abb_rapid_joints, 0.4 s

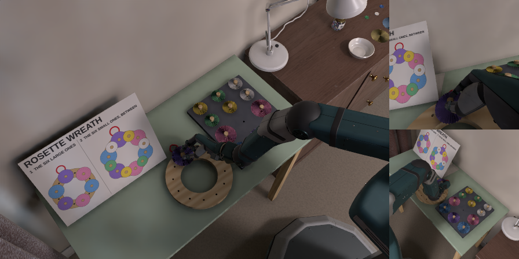R joints -27 96 68 -46 66, 641 343 844, 27 76 -59, 94 -33 1, 3, tips 15 34 124, 16 60 126, 7 45 62. Torso joints 872. Base. Camera 117 671 2132, 40 -28 -87, -59 -81 -1
MoveAbsJ [-27.4,95.7,68.5,-46.5,66.1], vmax, fine, tool0;
g_MoveTo 3.3;
Set_thumb [15.4,34.2,124.2];
Set_index [15.8,60.0,125.7];
Set_middle [6.6,44.9,62.4];
Set_torso [872.4];
Set_base [0.0,0.0,0.0];

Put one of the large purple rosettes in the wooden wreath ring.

MoveAbsJ [-27.4,97.2,66.6,-46.1,66.1], vmax, fine, tool0;
g_MoveTo 0.0;
Set_thumb [16.9,46.0,120.3];
Set_index [17.5,48.0,121.9];
Set_middle [6.5,44.9,62.3];
Set_base [0.1,0.0,0.0];
